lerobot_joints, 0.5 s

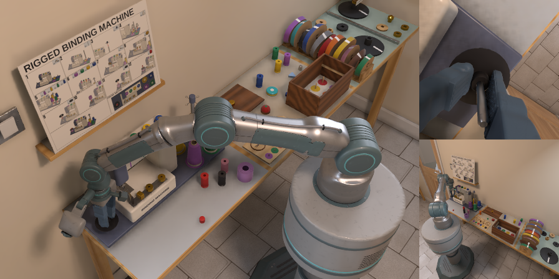R joints -60 69 53 8 56 19, 373 663 70, -8 9 -99, -60 79 12, 21. Torso joints 188. Base. Camera -488 799 1341, 58 -35 -74, -52 -85 0
{"j1.pos": -60.5, "j2.pos": 68.8, "j3.pos": 53.0, "j4.pos": 7.9, "j5.pos": 55.9, "j6.pos": 19.1, "grip.pos": 23, "t1.pos": 187.7, "forward.pos": 0.0, "left.pos": 0.0, "turn_left.pos": 0.0}

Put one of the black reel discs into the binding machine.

{"j1.pos": -60.5, "j2.pos": 69.4, "j3.pos": 52.8, "j4.pos": 7.9, "j5.pos": 55.6, "j6.pos": 19.1, "grip.pos": 34, "t1.pos": 187.7, "forward.pos": -0.1, "left.pos": 0.0, "turn_left.pos": 0.0}
